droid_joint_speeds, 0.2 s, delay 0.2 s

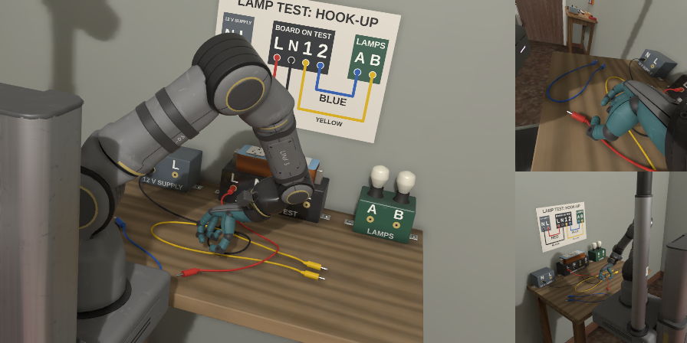R joints 74 40 38 112 15 62 -89, 331 -99 50, -38 27 -88, 63 78 -3, 14, tips 14 21 90, 14 58 91, 6 36 62. Torso joints 520. Base. Camera -638 -376 596, 92 19 -35, 25 -96 13

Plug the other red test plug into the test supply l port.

[0.00, 0.01, 0.00, 0.03, 0.00, -0.03, -0.01, 0.83, 0.000, 0.000, 0.000, 0.000, 0.000, 0.000, 0.000, 0.000, 0.000, 0.000, 0.000, 0.000, 0.00]
